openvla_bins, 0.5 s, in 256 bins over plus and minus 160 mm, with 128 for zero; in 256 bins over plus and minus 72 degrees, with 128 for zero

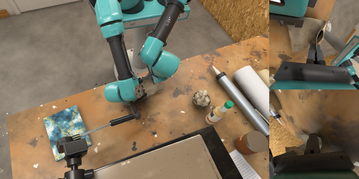R 46 34 882, 62 12 77, -69 56 46, 0. L 82 -66 863, -19 15 97, -34 -94 8, 3. Camera 804, 6 -48 -88

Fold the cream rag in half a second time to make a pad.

128 128 128 128 128 128 0 133 142 129 141 124 131 0
